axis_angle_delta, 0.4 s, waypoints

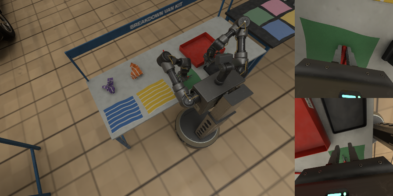R 349 -201 132, 0 0 -100, -100 2 0, 26. L 371 76 20, 1 9 -100, 100 -1 0, 15. Base. Camera -282 697 1407, 43 -15 -89, -48 -87 -9

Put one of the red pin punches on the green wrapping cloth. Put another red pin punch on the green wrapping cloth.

right position: 0.0 0.0 0.0; rotation: 0.32 0.46 0.83 0.6
left position: 0.0 0.0 -0.2; rotation: -0.44 -0.10 0.89 0.6; gripper: 1.0
base: 0.0 0.0 0.0
